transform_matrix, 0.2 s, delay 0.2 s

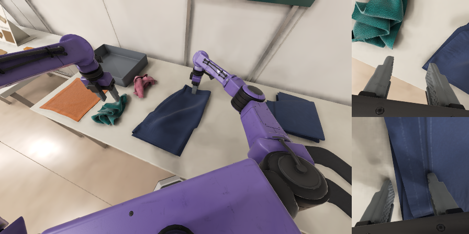R 648 -322 837, -4 3 -100, -80 60 6, 53. L 548 154 1013, 0 0 -100, -34 -94 0, 51. Base. Head -17 57. Camera 116 -20 1416, 52 -16 -84, -29 -96 0
right matrix: -0.598 -0.800 -0.044 0.648 -0.802 0.597 0.034 -0.322 -0.001 0.056 -0.998 0.837; gripper: 0.053
left matrix: 0.940 -0.341 0.001 0.548 -0.341 -0.940 0.001 0.154 0.001 -0.001 -1.000 1.013; gripper: 0.051
base: 0.000 0.000 0.000
head: -0.299 1.000

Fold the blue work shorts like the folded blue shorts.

right matrix: -0.597 -0.801 -0.039 0.642 -0.802 0.597 0.025 -0.318 0.003 0.046 -0.999 0.835; gripper: 0.037
left matrix: 0.940 -0.341 0.001 0.548 -0.341 -0.940 0.001 0.154 0.000 -0.001 -1.000 1.012
